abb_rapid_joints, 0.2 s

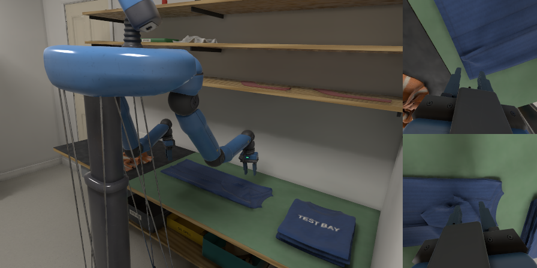R joints 1 32 70 -7 -94 -14, 648 -250 107, 12 -13 -98, 20 -97 15, 42. L joints 10 14 95 5 -107 -41, 519 276 93, 5 -8 -100, -54 -84 4, 41. Torso joints 726. Base. Camera -643 -837 758, 77 57 -30, 60 -80 4
T_ROB_R: MoveAbsJ [0.7,31.7,69.5,-7.1,-94.0,-13.6], vmax, fine, tool0;
T_ROB_R: g_MoveTo 41.8;
T_ROB_L: MoveAbsJ [10.4,13.9,95.1,5.3,-107.0,-41.1], vmax, fine, tool0;
T_ROB_L: g_MoveTo 40.8;
Set_torso [726.1];
Set_base [0.0,0.0,0.0];

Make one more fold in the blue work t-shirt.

T_ROB_R: MoveAbsJ [0.9,31.4,70.3,-7.4,-95.0,-6.8], vmax, fine, tool0;
T_ROB_L: MoveAbsJ [10.7,12.7,96.7,5.7,-106.9,-36.0], vmax, fine, tool0;
Set_base [-0.1,0.0,0.0];
